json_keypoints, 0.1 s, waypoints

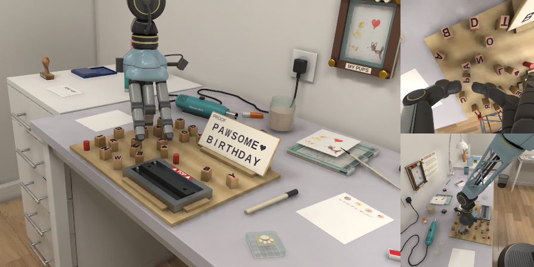R 625 19 52, -2 -2 -100, -45 -89 3, 19, tips 0 -23 158, 30 125 157, 0 19 160, -30 125 157. Base. Camera 75 -712 399, 66 65 -38, 72 -70 5
{"arm": {"points": [627.8, 21.2, 171.6, 634.0, 36.4, 51.1, 616.4, 1.6, 52.1], "thumb": [0.0, -23.4, 158.2], "index": [30.3, 124.8, 156.9], "middle": [0.0, 18.8, 160.0], "ring": [-30.3, 124.8, 157.0]}, "base": [0.0, 0.0, 0.000]}

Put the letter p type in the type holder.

{"arm": {"points": [627.0, 20.7, 169.7, 633.4, 35.7, 49.3, 616.3, 1.6, 50.2], "thumb": [0.0, -21.4, 158.2], "index": [30.3, 124.7, 157.0], "middle": [0.0, 20.4, 160.1], "ring": [-30.3, 125.0, 156.7]}, "base": [-0.8, 0.0, 0.000]}
